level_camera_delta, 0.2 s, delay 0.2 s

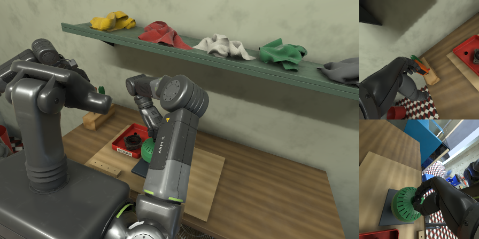R -32 530 637, 1 100 0, 71 0 -70, 20, tips 15 29 124, 23 63 125, 6 65 125, -10 42 56, -22 42 51. L -401 457 832, 0 100 0, -37 0 -93, 69, tips 15 -5 124, 21 -89 125, 5 -89 125, -12 -89 122, -27 -91 109. Base. Camera 711, 6 56 83, 99 -11 0

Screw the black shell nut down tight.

R501501500499399501505t500498500i500504500m500503500r500500500l500500500 L501499500500500500501t500500500i500500500r500499500l500500500 B500500500
